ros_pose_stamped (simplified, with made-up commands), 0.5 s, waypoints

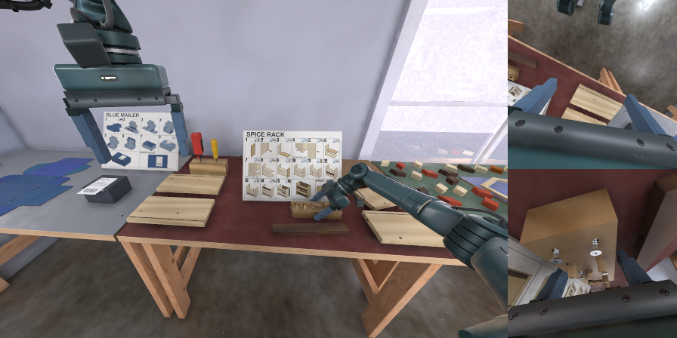R 563 -345 799, 15 60 -78, -97 23 0, 76. L 402 109 1149, 0 -1 -100, 0 100 -1, 110. Base. Head -11 29. Camera 118 -17 1260, 86 -16 -49, -19 -98 0
right_pose: {position: {x: 0.5632, y: -0.3447, z: 0.7987}, orientation: {x: -0.584, y: 0.742, z: 0.203, w: 0.258}}
right_gripper: {position: 0.0756}
left_pose: {position: {x: 0.4022, y: 0.1093, z: 1.1489}, orientation: {x: -0.001, y: 1.000, z: -0.003, w: 0.001}}
left_gripper: {position: 0.1100}
base: {forward: 0.0000, left: 0.0000, turn_left: 0.000}
head: {pan: -0.190, tilt: 0.513}

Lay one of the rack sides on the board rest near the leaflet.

right_pose: {position: {x: 0.5632, y: -0.3448, z: 0.8467}, orientation: {x: -0.584, y: 0.742, z: 0.203, w: 0.259}}
left_pose: {position: {x: 0.4367, y: 0.1272, z: 1.0810}, orientation: {x: -0.053, y: 0.969, z: -0.236, w: 0.060}}
